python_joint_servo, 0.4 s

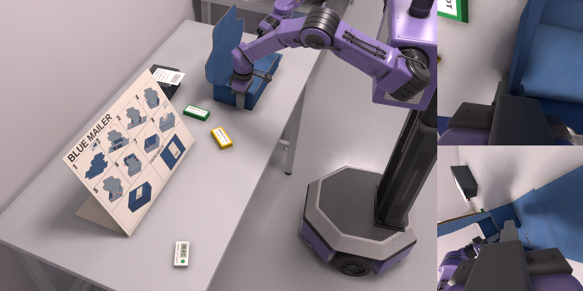R joints 118 45 33 102 10 -14 2, 583 -153 63, 43 65 -63, -34 -53 -78, 0. L joints 121 3 24 80 -16 -55 37, 566 123 20, 1 0 -100, -16 -99 0, 13. Torso joints 698. Base. Camera 326 1332 1060, 18 -67 -72, -97 -26 0
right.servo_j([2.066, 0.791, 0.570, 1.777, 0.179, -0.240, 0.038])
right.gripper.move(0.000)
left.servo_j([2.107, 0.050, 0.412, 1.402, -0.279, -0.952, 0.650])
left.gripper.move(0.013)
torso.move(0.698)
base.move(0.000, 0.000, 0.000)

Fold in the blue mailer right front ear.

right.servo_j([2.424, 0.726, 0.208, 1.936, 0.143, -0.395, 0.183])
left.servo_j([2.106, 0.048, 0.411, 1.399, -0.280, -0.955, 0.650])
left.gripper.move(0.004)
